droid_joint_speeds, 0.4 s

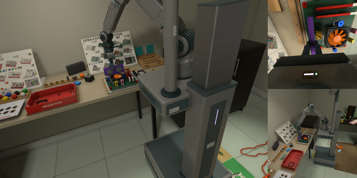R joints -31 38 6 105 -4 36 -49, 469 313 100, 0 0 -100, -100 3 0, 16. Torso joints 538. Base. Camera -582 492 544, 81 -25 -52, -35 -93 -11

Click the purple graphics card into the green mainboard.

[0.00, 0.02, 0.00, 0.01, -0.01, -0.03, -0.01, 1.00, 0.000, 0.000, 0.000, 0.000]
